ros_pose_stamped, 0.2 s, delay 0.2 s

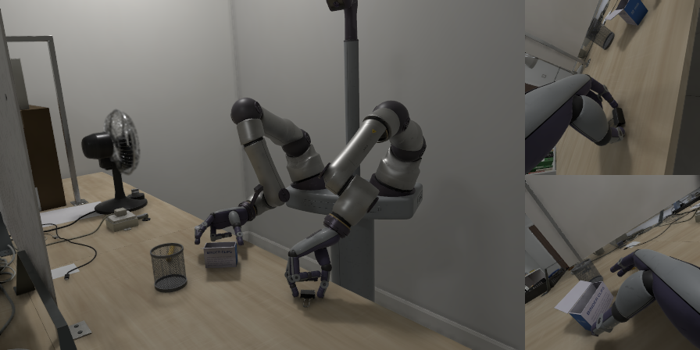R 597 -202 51, 85 36 -38, 44 -89 14, 106, tips 17 -11 136, 28 111 138, 5 113 138, -11 28 79. L 724 125 18, 32 10 -94, -44 90 -6, 19, tips 16 -22 137, 25 -79 138, 5 -36 99, -11 -31 88. Camera 1562 501 522, -85 -48 -24, -48 88 -7
right_pose: {position: {x: 0.5973, y: -0.2022, z: 0.0514}, orientation: {x: -0.799, y: -0.227, z: -0.553, w: 0.068}}
right_gripper: {position: 0.1056}
right_thumb: {thumb_x: 0.0170, thumb_y: -0.0112, thumb_z: 0.1360}
right_index: {index_x: 0.0280, index_y: 0.1108, index_z: 0.1383}
right_middle: {middle_x: 0.0055, middle_y: 0.1129, middle_z: 0.1381}
right_ring: {ring_x: -0.0109, ring_y: 0.0282, ring_z: 0.0791}
left_pose: {position: {x: 0.7237, y: 0.1248, z: 0.0183}, orientation: {x: -0.226, y: 0.959, z: 0.011, w: 0.169}}
left_gripper: {position: 0.0188}
left_thumb: {thumb_x: 0.0159, thumb_y: -0.0222, thumb_z: 0.1368}
left_index: {index_x: 0.0250, index_y: -0.0787, index_z: 0.1380}
left_middle: {middle_x: 0.0055, middle_y: -0.0362, middle_z: 0.0986}
left_ring: {ring_x: -0.0109, ring_y: -0.0306, ring_z: 0.0881}

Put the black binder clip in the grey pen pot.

right_pose: {position: {x: 0.5754, y: -0.2734, z: 0.0774}, orientation: {x: -0.798, y: -0.227, z: -0.553, w: 0.068}}
right_gripper: {position: 0.1054}
right_thumb: {thumb_x: 0.0170, thumb_y: -0.0119, thumb_z: 0.1359}
right_index: {index_x: 0.0289, index_y: 0.1153, index_z: 0.1375}
right_middle: {middle_x: 0.0055, middle_y: 0.1161, middle_z: 0.1380}
right_ring: {ring_x: -0.0109, ring_y: 0.0302, ring_z: 0.0870}
left_pose: {position: {x: 0.7237, y: 0.1245, z: 0.0177}, orientation: {x: -0.226, y: 0.959, z: 0.010, w: 0.170}}
left_gripper: {position: 0.0098}
left_thumb: {thumb_x: 0.0168, thumb_y: -0.0286, thumb_z: 0.1368}
left_index: {index_x: 0.0247, index_y: -0.0720, index_z: 0.1380}
left_middle: {middle_x: 0.0055, middle_y: -0.0365, middle_z: 0.0985}
left_ring: {ring_x: -0.0109, ring_y: -0.0304, ring_z: 0.0879}
